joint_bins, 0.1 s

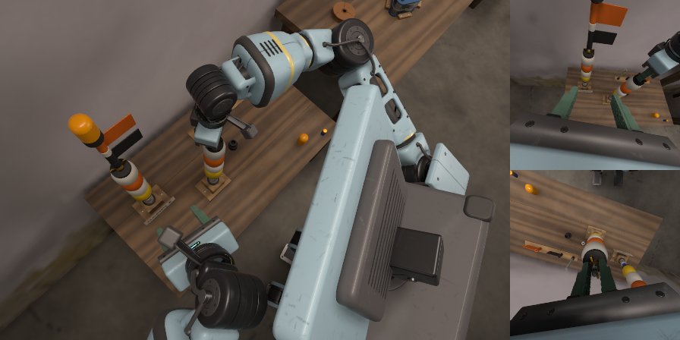R joints 148 25 -99 87 113 -95 47, 534 -119 1017, -1 -1 -100, -23 97 -1, 17. L joints 128 35 -52 123 77 -100 -124, 482 101 1127, 63 -31 -71, -44 -90 0, 60. Torso joints 329. Base. Camera 390 144 1698, 3 -33 -94, -89 -44 13

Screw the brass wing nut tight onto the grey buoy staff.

132 127 121 127 133 132 171 20 128 128 128 128 128 128 128 140 128 128 128 128
